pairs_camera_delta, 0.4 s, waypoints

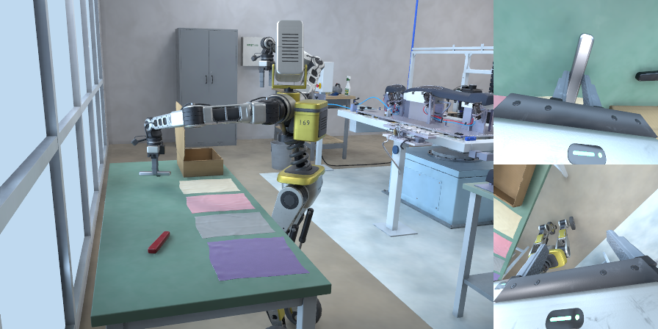R 103 -421 2279, -2 97 25, 42 -22 88, 110. L -406 27 1926, -2 97 24, -6 -24 97, 25. Base. Camera 580, 2 -97 -25

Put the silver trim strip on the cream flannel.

R: position x=+0 y=+0 z=+0 | L: position x=+116 y=-19 z=-39 rotation rx=-0.3 ry=+26.7 rz=+6.7 grip=-10 | base forward=+0 left=+0 turn_left=+0.0
